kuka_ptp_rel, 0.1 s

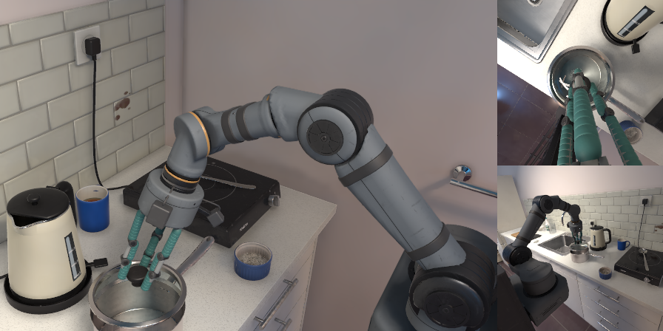R joints -91 89 40 77 5 57 -102, 563 252 174, 24 27 -93, 95 -24 18, 38. Torso joints 862. Base. Camera 62 837 842, 39 -78 -49, -87 -49 8

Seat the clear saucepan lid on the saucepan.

PTP_REL {A1 -0.18, A2 0.17, A3 0.42, A4 0.15, A5 0.37, A6 -0.65, A7 -0.07}
GRIP(0.0)
